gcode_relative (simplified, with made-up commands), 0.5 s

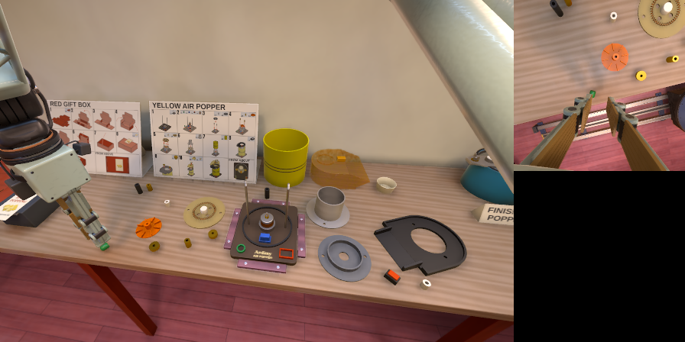R 490 811 85, -2 0 -100, -39 -92 1, 34. Base. Camera 201 349 545, 77 13 -62, 14 -99 -3

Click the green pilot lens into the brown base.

G91 G1 X-2.7 Y21.2 Z-22.3 A-1.0 B-2.2 C-6.0 S33.7
